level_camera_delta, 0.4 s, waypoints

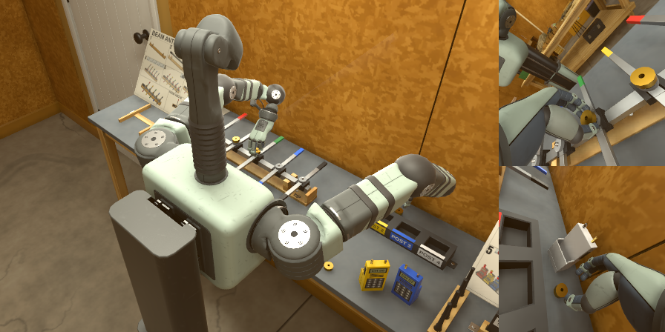R 459 967 967, -10 99 1, 5 -1 100, 35, tips 12 15 104, 20 63 105, 6 63 105, -9 34 55. L 10 942 1187, 0 100 -1, 52 1 85, 22, tips 16 -21 104, 20 -57 106, 4 -54 105, -9 -36 47. Base. Camera 1031, -1 65 76, 100 2 0

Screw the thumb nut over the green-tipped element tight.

R499500501500500500499t500500500i500500500m500500500r500500500 L499500501501500500515t497508500i500493500m500489500r500501504 B500500500
